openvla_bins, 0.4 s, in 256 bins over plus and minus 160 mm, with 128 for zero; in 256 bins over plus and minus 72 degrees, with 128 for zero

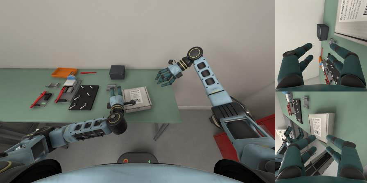R 141 -61 570, -69 55 46, 69 33 64, 26, tips 18 -21 131, 19 21 131, -19 21 131, -19 -21 131. L -121 5 546, -18 -55 82, 5 82 56, 44, tips 18 30 131, 19 -30 131, -19 -30 131, -19 30 131. Base. Head 0 52. Camera 1433, 0 -61 -79

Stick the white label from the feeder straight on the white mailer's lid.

done
